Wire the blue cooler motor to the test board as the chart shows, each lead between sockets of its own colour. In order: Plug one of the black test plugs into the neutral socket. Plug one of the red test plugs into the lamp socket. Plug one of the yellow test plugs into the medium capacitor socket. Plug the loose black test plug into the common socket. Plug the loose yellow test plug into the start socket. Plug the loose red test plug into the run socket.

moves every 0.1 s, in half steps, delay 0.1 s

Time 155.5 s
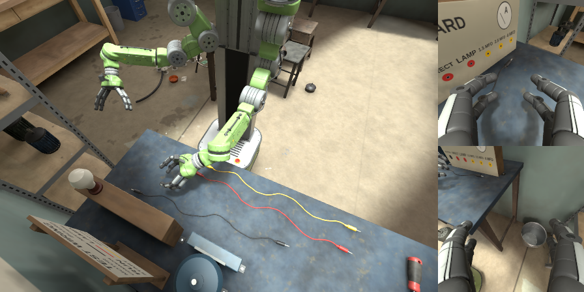C557 R366674420498562421400500502126t518426647i518574647m482574647r482426647e443644481 L437682327414549484481500598050t518537647i518471647m482471647r482529647e529654406

L457502456t500488500
L471502470t500496499i500509498m500509498r500491498
L486500483t500484495i500526491m500525491r500475491
L496498493t500496499i500504499m500504499r500496499
Lt500486496i500513495m500513495r500487495
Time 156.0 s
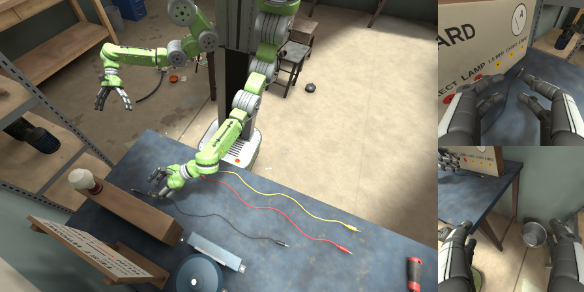C557 R366674420498562421400500502126t518426647i518574647m482574647r482426647e443644481 L431683321414549483480500598016t518521644i518489642m482488642r482512642e523651399

L500498500t500505502i500486504m500486504r500514504
hold
Li500487504m500487504r500513504
hold
L504498501
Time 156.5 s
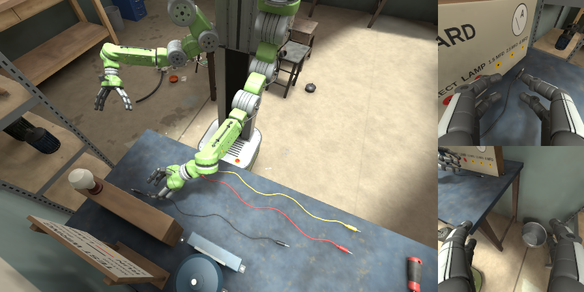C557 R366674420498562421400500502126t518426647i518574647m482574647r482426647e443644481 L431683321414549483480500598035t518526646i518475647m482475647r482525647e523651399

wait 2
L502496501
hold
L502498501
L502500501t500498500i500503500m500503500r500497500
L499506498t500496500i500505500m500505500r500495500
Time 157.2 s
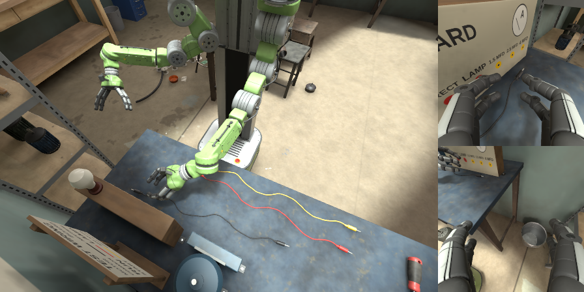C557 R366674420498562421400500502126t518426647i518574647m482574647r482426647e443644481 L431683321414549483480500598034t518525646i518475647m482475647r482525647e523651399

L498514493i500505500m500505500r500495500
L497528491499500502500t500496500i500504500m500504500r500496500
L499538491t500497499i500506498m500506498r500494498
L497536495t500486495i500522491m500521491r500479491
L501530498t500499500i500503499m500503499r500497499
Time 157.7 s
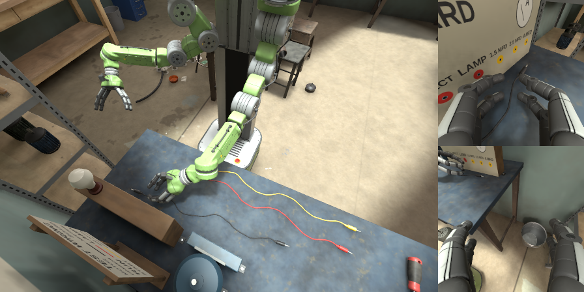C557 R366674420498562421400500502126t518426647i518574647m482574647r482426647e443644481 L429691318414548483480500598008t518514644i518491643m482490643r482510643e522651396

L502520501t500490497i500514495m500514495r500486495
L502508501t500506503i500488505m500489505r500511505
L501502502
Lm500488504r500512504
Lm500491502r500509502
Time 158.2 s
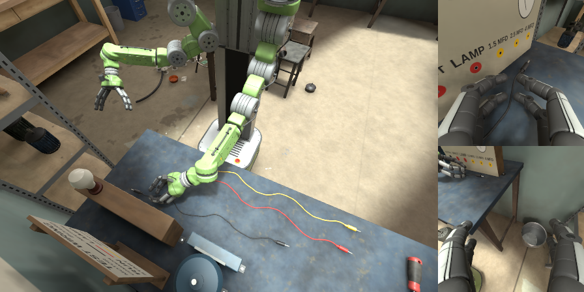C557 R366674420498562421400500502126t518426647i518574647m482574647r482426647e443644481 L429693318414548482480500598020t518518646i518483646m482484646r482515646e521652396

Lm500493502r500507502
Lm500511500r500489500
Lm500519493r500481493
hold
Lm500507496r500493496
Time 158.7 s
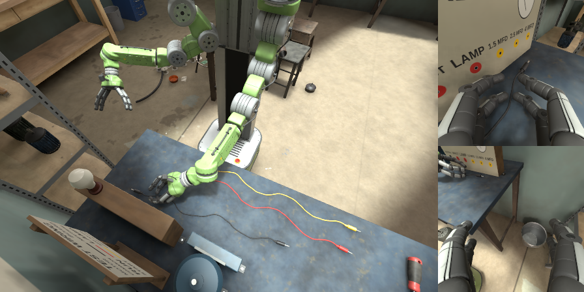C557 R366674420498562421400500502126t518426647i518574647m482574647r482426647e443644481 L429693318414548482480500598022t518519646i518481647m482494643r482506643e521652396

Lm500497501r500501500
Lr500502501
Lm500496502r500503502
hold
hold
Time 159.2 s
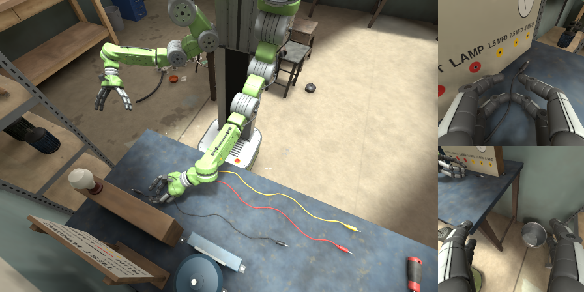C557 R366674420498562421400500502126t518426647i518574647m482574647r482426647e443644481 L430693318414548482480500598022t518519646i518481647m482492644r482508644e522652396

hold
L506502506
L514502510
L525502520
L534502527
L540504533r500495498
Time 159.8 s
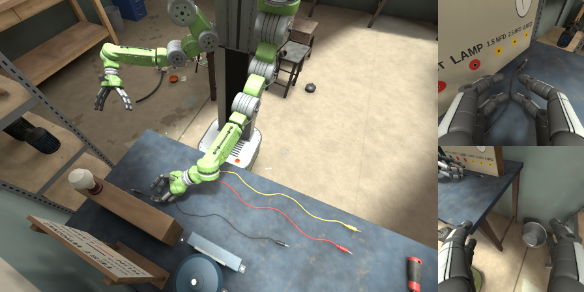C557 R366674420498562421400500502126t518426647i518574647m482574647r482426647e443644481 L433693321414548482480500598022t518519646i518481647m482489645r482509644e525654400

L542504534r500492497
L541504531r500490496
L536504528
L525504520
L514504510
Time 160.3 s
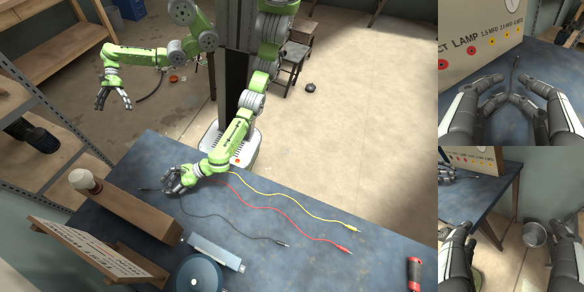C557 R366674420498562421400500502126t518426647i518574647m482574647r482426647e443644481 L442693328414548482480501598022t518519646i518481647m482487645r482501642e531658409

L507504504502500499500
hold
L503504503
L502498501500500500500
hold
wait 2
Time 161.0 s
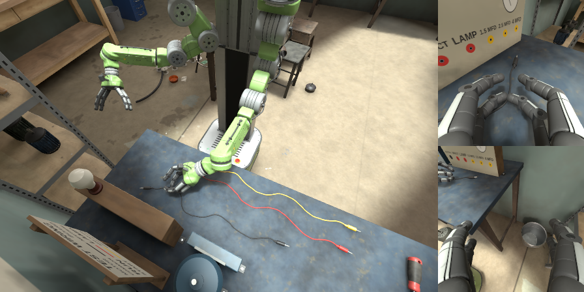C557 R366674420498562421400500502126t518426647i518574647m482574647r482426647e443644481 L442693329414548482480500598022t518519646i518481647m482487646r482500641e531658409

hold
Lt500499500i500501500m500495501r500507502
Lt500505500i500495500m500489501r500523505
Lt500507500i500494500m500487501r500524505
Lm500488500
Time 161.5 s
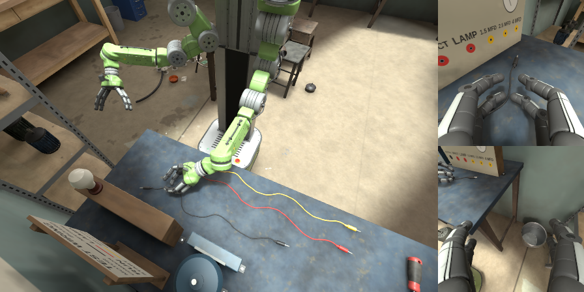C557 R366674420498562421400500502126t518426647i518574647m482574647r482426647e443644481 L443693329414548482480500598029t518523646i518478647m482480646r482516645e531658409

Lt500503500m500491500r500509501
Lr500505500
Lm500500501
L501494502m500502500
L499486502500502500500i500499500m500503500r500503501
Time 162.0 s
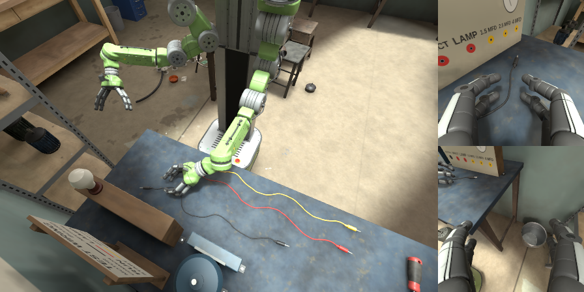C557 R366674420498562421400500502126t518426647i518574647m482574647r482426647e443644481 L443692329414548482480500598035t518526647i518475647m482473647r482526646e531658409

L490472499500508500500r500501501
L476462497500516500500r500499500
L460462494500520500500
L448470492500520500500
L444480493500518500500
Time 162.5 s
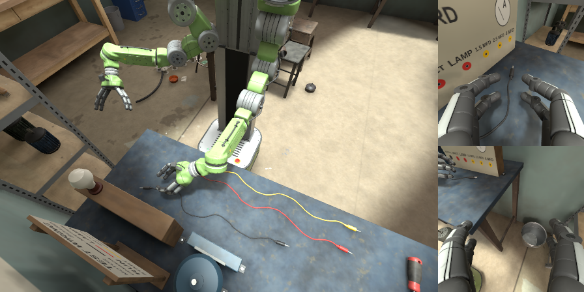C557 R366674420498562421400500502126t518426647i518574647m482574647r482426647e443644481 L434685328413548494493500600035t518526647i518474647m482474646r482526646e526652400

L443486495500514500500
L453492496500508500500
L463494499500504500500
L477498499500502500500
L489498501
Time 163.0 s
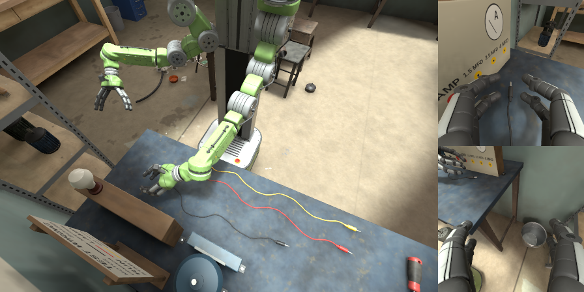C557 R366674420498562421400500502126t518426647i518574647m482574647r482426647e443644481 L423683327412548501501500600035t518526647i518474647m482474646r482526646e518646392

L498500501
hold
hold
L500504500t500499500i500502500m500501500
L496514501t500495500i500506500m500505500r500496500
L493526502500502500500
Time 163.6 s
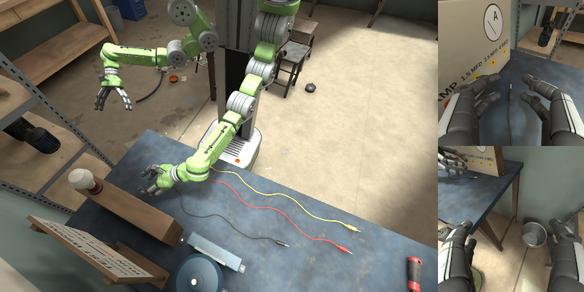C557 R366674420498562421400500502126t518426647i518574647m482574647r482426647e443644481 L421685327412548501501500600032t518524647i518476647m482475646r482525646e517646392

L495536503t500495500i500505500m500505500r500496500
L498536499498502499500t500499500i500502499m500501500r500499500
L502530501t500492497i500513495m500512496r500488496
L502516501t500499500i500501500m500502500r500498500
L502508501t500495499i500507498m500507498r500493498
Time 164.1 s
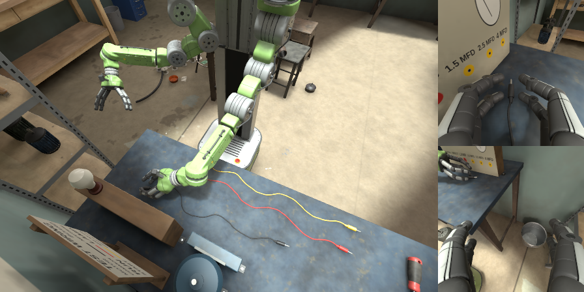C557 R366674420498562421400500502126t518426647i518574647m482574647r482426647e443644481 L420693327413549502502500600016t518517645i518485645m482484645r482517645e515647390

Lt500503502i500494502m500496502r500503502
Lt500502501m500495502r500504502
Lm500494502r500504503
Lr500505502
Lm500509501r500489500
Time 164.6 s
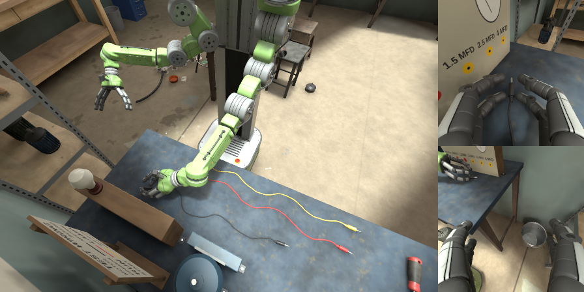C557 R366674420498562421400500502126t518426647i518574647m482574647r482426647e443644481 L420693327413549501502501600021t518519647i518481646m482482646r482517646e515646390

Lm500520492r500481492
hold
Lr500486492
Lm500513493r500488494
hold
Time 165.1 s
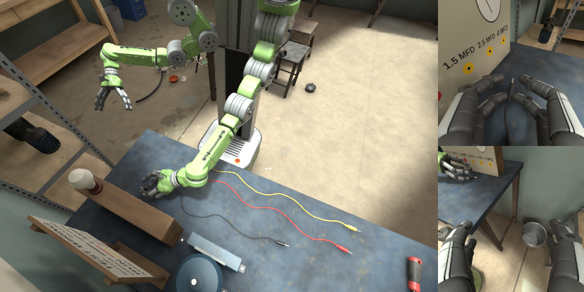C557 R366674420498562421400500502126t518426647i518574647m482574647r482426647e443644481 L420693326413549501502501600022t518519647i518481646m482487645r482510644e515647390

Lm499513494
Lm499513494
Lm499513494
Lm499513494
hold
hold
Lm500519491r500482490
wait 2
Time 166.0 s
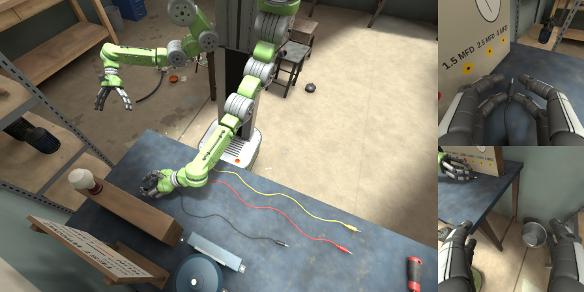C557 R366674420498562421400500502126t518426647i518574647m482574647r482426647e443644481 L420693327413548501502501600022t518519647i518481646m482487645r482509643e515647390

hold
Lr500483491
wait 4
Lm500510496r500491496
Lm500501500r500499500
Lt500501500i500499500m500499500r500501500
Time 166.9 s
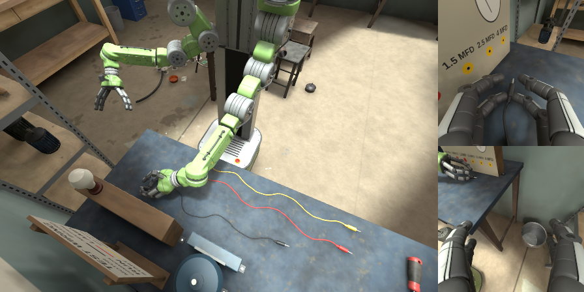C557 R366674420498562421400500502126t518426647i518574647m482574647r482426647e443644481 L420693327413548501502501600022t518519647i518481646m482486645r482511644e515647390

L503502503t500502500i500498500m500498500r500501500
Lt500503500i500497500m500497500r500501499
Li500498500
Li500499500r500501500
Lm500497501r500501500
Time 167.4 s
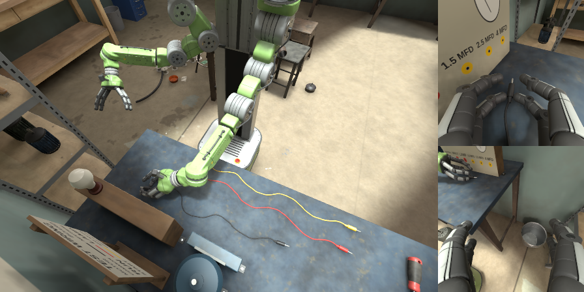C557 R366674420498562421400500502126t518426647i518574647m482574647r482426647e443644481 L420693327413549501502501600027t518522647i518478646m482485644r482513643e515647390

hold
Lm500496501
hold
hold
L504494499502502501500m500495501
